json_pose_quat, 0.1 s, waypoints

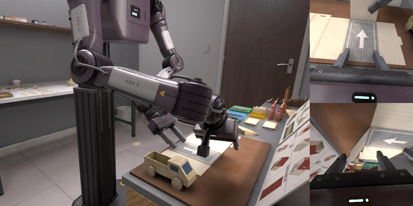R 500 -119 77, 16 68 -72, -99 10 -13, 77. L 344 -65 25, 80 -19 -57, -23 -97 0, 60. Base. Camera 533 -703 338, -40 88 -24, 91 42 3
{"right": {"position": [0.500, -0.119, 0.077], "rotation": [0.317, -0.641, 0.669, 0.203], "gripper": 0.077}, "left": {"position": [0.344, -0.065, 0.025], "rotation": [0.054, 0.880, -0.103, 0.461], "gripper": 0.060}, "base": [0.000, 0.000, 0.000]}

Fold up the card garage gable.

{"right": {"position": [0.489, -0.124, 0.066], "rotation": [0.317, -0.586, 0.705, 0.242], "gripper": 0.030}, "left": {"position": [0.343, -0.064, 0.022], "rotation": [0.056, 0.881, -0.102, 0.458]}, "base": [0.000, 0.000, -0.001]}
